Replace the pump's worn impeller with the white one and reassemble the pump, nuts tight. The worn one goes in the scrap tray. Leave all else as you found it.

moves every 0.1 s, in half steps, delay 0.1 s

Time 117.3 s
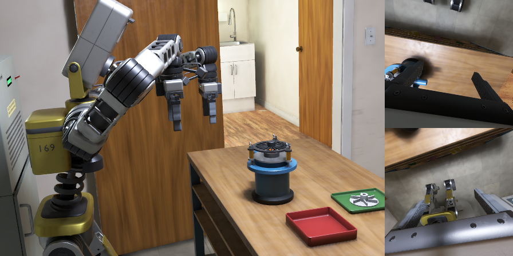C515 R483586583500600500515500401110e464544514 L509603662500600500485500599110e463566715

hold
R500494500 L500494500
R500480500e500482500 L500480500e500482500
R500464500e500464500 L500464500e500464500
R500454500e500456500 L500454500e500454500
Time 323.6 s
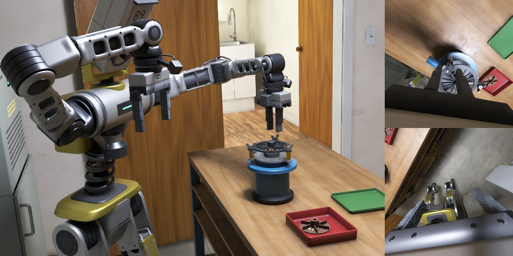C515 R472575539500600500455500411110e417532493 L561611640500600500557500418031e521568699

hold
hold
L500508500500508500500
L502518500500512500500
L502528500502510502500
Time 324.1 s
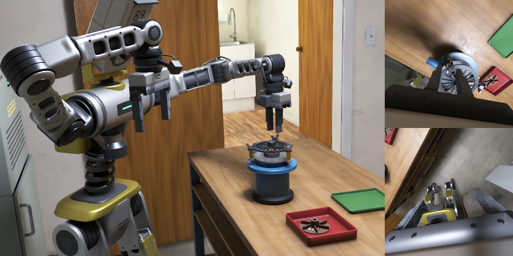C515 R472574539500600500455500411110e417532493 L561612640500600500554500416031e521568699

L500534500
L500526500
L500514502500500498470
L500506500
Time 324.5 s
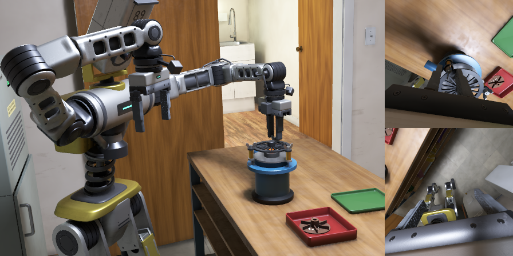C515 R472574538500600500455500411110e417532493 L561618640499600501551501414031e521570699

hold
hold
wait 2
L498502500500530502500
L498502500500564502500
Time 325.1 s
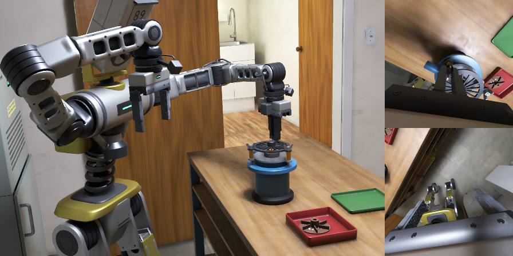C515 R472574539500600500455500411110e417532493 L561618640500600501549500413013e521570699

L498502500500586500500
L498502500500596500500
L498502500500602502500e500494498
L500502500500604502500
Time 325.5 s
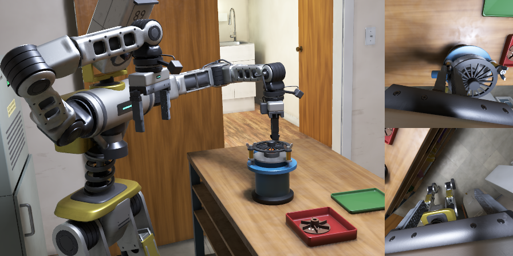C515 R472575538500600500455500411110e417532493 L561618640500600500487500401013e521571700

L500502500500604500500
L500502500500604500500
L500502500500604500500
L500504500500604502500
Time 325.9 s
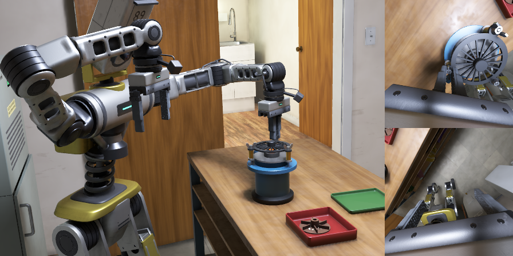C515 R472574539500600500455500411110e417532493 L561618640500600500421500438012e521570699

L500504500500604500500
L500504500500604500500
L500504500500604500500e500498500
L500504500500604500500
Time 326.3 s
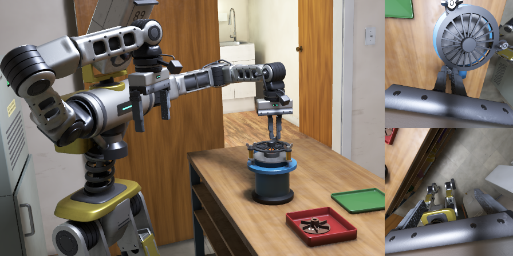C515 R472574539500600500455500411110e417532493 L561618640500600500400500510012e521571699

L500504500500604500500
L500504500500596500500
L500504500500562500500
hold
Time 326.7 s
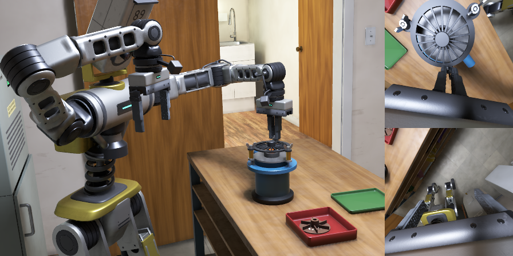C515 R472575539500600500455500411110e417532493 L561618640500600500430500571012e521571699

hold
L500504500500504500500
hold
hold
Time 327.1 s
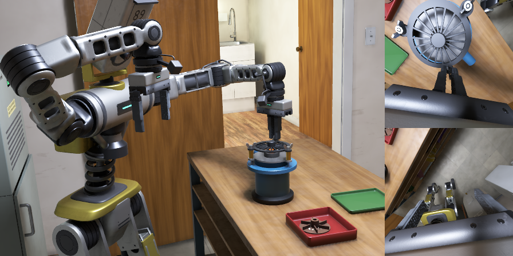C515 R472574538500600500455500411110e417532493 L561618640500600500433500575012e521571699

L500504500500532500500
L500504500500562500500
L500504500500572500500e500496498
L500504500500570500500
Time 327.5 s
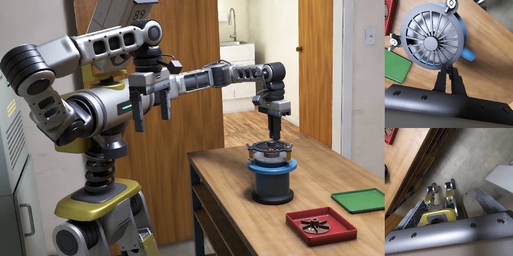C515 R472574538500600500455500411110e417532493 L561618640500600500456500590012e521571699

L500504500500568500500
L500504500500564500500
L500504500500542500500
hold
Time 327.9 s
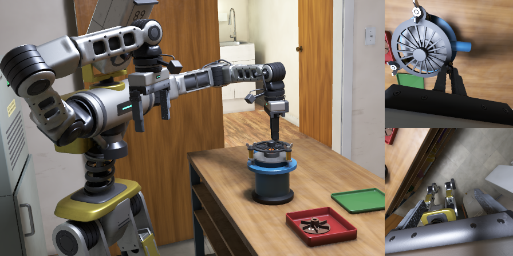C515 R472574538500600500455500411110e417532493 L561618640500600500499500600012e521571700

hold
L500504500500506500518
hold
hold
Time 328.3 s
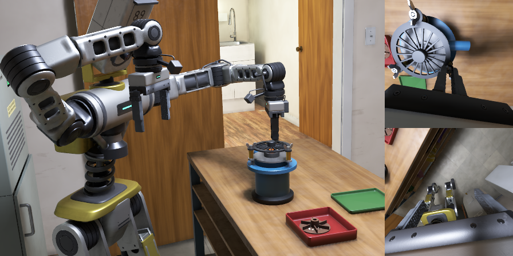C515 R472574538500600500455500411110e417532493 L561618640500600500502500600012e521571700

hold
hold
hold
hold
L500498500500500500500
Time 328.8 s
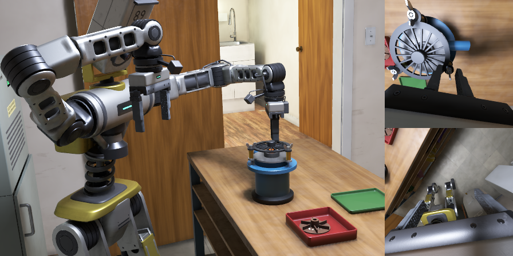C515 R472575539500600500455500411110e417532493 L561618640500600500503500600030e521571700

hold
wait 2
L500496500
L500488500
L500476500
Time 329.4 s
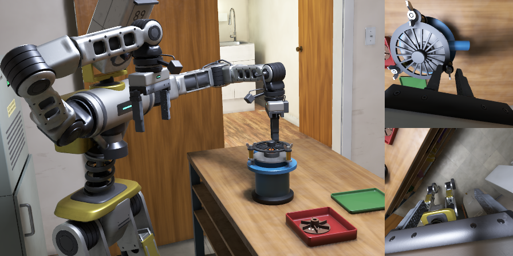C515 R472574539500600500455500411110e417532493 L561617640500600500503500600030e521571700

L500468498500492500500
L502474488500456500500
L505482479500416500500
L506488473500394500500e513486480
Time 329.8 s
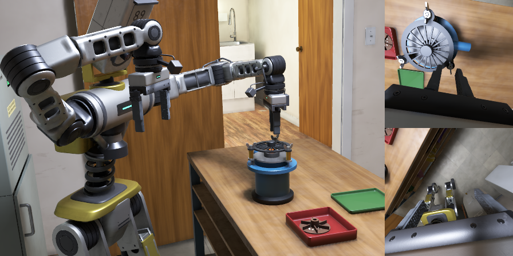C515 R472574539500600500455500411110e417532493 L561612639500600500481500598030e522570698

L507490469500386500500
L507492469500384500500
L505494468500384500500
L505496468500382500500
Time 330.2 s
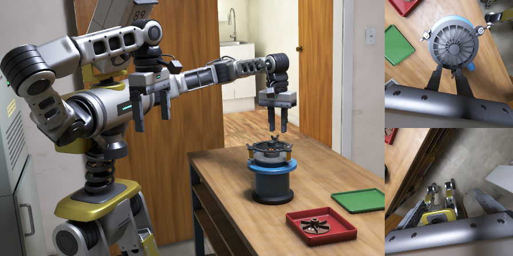C515 R472574538500600500455500411110e417532493 L563610632500600500414500551030e525567693

L505498466500382500500
L507500467500384500500e512490475
L507500469500384500500e512490473
L507500469500382500500e512490472
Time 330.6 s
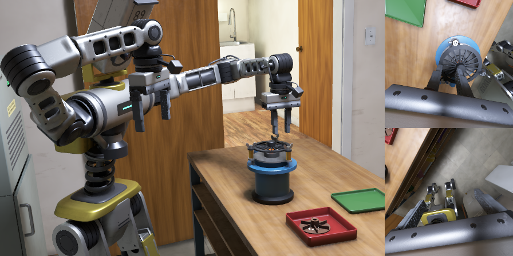C515 R472574539500600500455500411110e417532493 L564609625499600500406500467030e528566687

L507500469500382500500
L507502469500384498500
L505504466500384498500
L507504467500384500500
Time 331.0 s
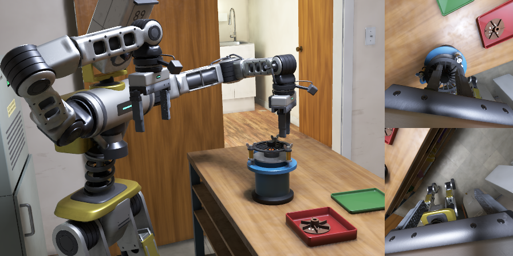C515 R472574539500600500455500411110e417532493 L565610618500600500465500406030e531565681

L506504471500392500500
L503504478500416500500
L502504486500444500500
L501502494500472500500
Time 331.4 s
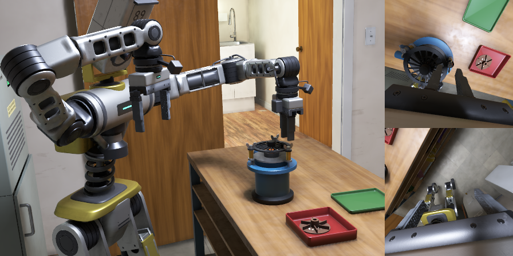C515 R472574538500600500455500411110e417532493 L566610612500600500534500406030e533565676

L500500498
hold
L500500500500500500500
hold
L500502500500502500500
L500508500500510500500
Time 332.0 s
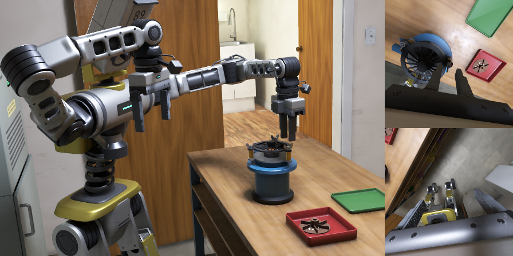C515 R472574539500600500455500411110e417532493 L567610612500600500542500409030e533565675

L500518500500516500500e500498500
L500530500500514500500e499506504
L500534500e499512506
L500526500
